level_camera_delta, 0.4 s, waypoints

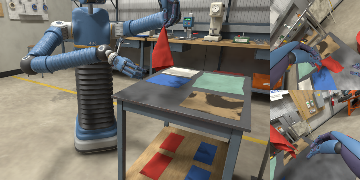R 43 225 902, 92 40 -1, -1 0 -100, 24, tips 15 22 144, 23 61 142, 6 62 142, -11 62 137. L 142 8 935, -6 100 3, -89 -6 45, 0, tips 15 -33 144, 23 -48 142, 6 -47 143, -11 -42 138. Camera 1141, 1 34 94, 100 -2 0

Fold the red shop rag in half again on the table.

R518504511503486475501t499500500i500499500m500499501r500499500 L500500500500500501500t501490499i499504498m500504498r500499500
